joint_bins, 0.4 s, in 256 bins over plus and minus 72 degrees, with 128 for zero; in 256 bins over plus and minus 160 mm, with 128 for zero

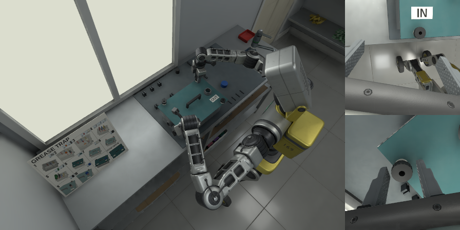R joints 87 6 -80 51 81 -96 164, 566 -50 187, 0 0 -100, -86 50 0, 42. L joints 42 89 -17 123 106 -90 17, 354 327 300, 26 -25 -93, -36 -92 15, 110. Torso joints 470. Base. Camera 90 721 1219, 34 -38 -86, -73 -68 1

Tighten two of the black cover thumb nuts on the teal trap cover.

128 128 128 128 128 128 128 97 139 110 127 128 119 110 133 255 128 128 128 128
